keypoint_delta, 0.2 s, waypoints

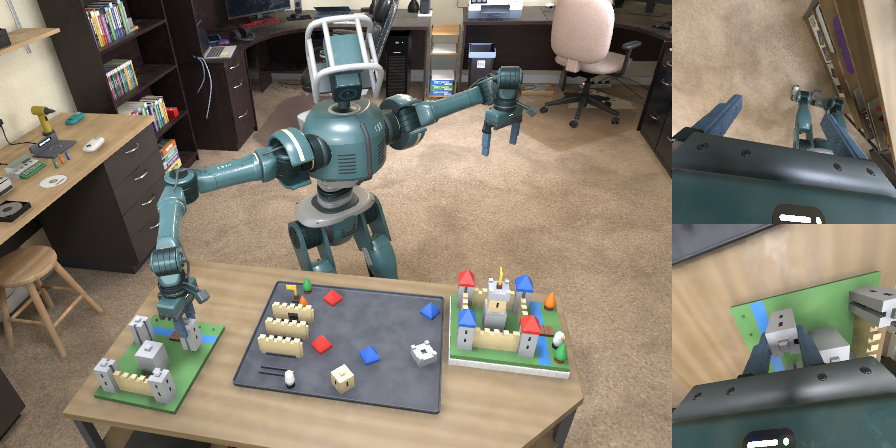R -423 900 879, 0 100 0, -25 0 -97, 35. L 460 691 1377, 1 100 0, -84 0 -55, 110. Base. Camera 1006, -3 57 82, 100 5 0

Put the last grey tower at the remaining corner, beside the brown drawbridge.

R501504502497500490502500512 L500500500 B500500500
